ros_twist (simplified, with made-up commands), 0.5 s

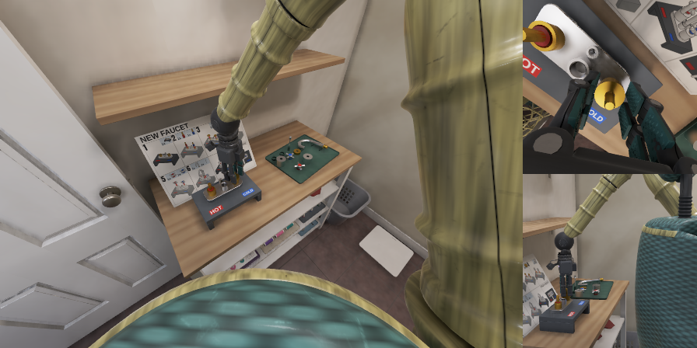R 602 136 126, 0 0 -100, 91 -42 0, 38. Base. Head 3 46. Camera 130 4 616, 70 4 -72, 5 -100 0

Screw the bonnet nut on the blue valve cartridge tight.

twist: {linear: {x: -0.002, y: 0.000, z: 0.000}, angular: {x: 0.00, y: 0.00, z: -0.01}}
gripper: {position: 0.048}
cmd_vel: {linear: {x: 0.000, y: 0.000}, angular: {z: 0.000}}
head: {pan: 0.00, tilt: 0.00}
